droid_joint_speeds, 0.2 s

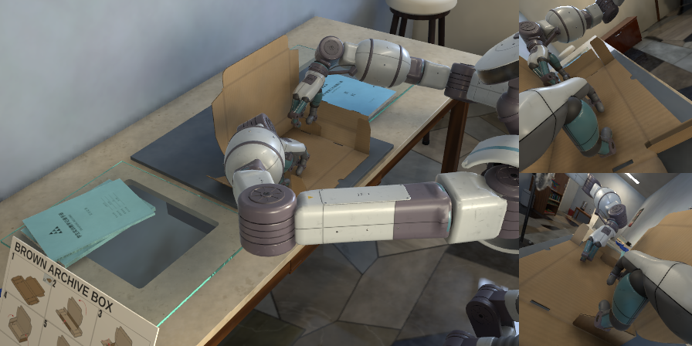R joints 100 40 -55 82 113 -72 -58, 814 -111 75, 1 31 -95, 0 95 31, 24, tips 25 28 133, 25 89 136, 9 55 93. L joints 128 46 -101 100 118 -51 -49, 720 78 21, 1 -4 -100, 0 100 -4, 23, tips 24 -28 135, 25 -89 136, 8 -54 93. Torso joints 280. Base. Camera -128 1264 1102, 51 -63 -59, -79 -61 -4

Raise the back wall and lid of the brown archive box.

[-0.01, -0.01, -0.09, -0.01, -0.12, -0.01, 0.00, 0.79, 0.000, 0.000, 0.000, 0.000, 0.000, 0.000, 0.000, 0.000, 0.000, 0.26, 0.18, 0.03, 0.20, 0.06, -0.10, 0.11, 0.81, 0.000, 0.000, 0.000, 0.000, 0.000, 0.000, 0.000, 0.000, 0.000, 0.012, 0.000, 0.000, 0.00]
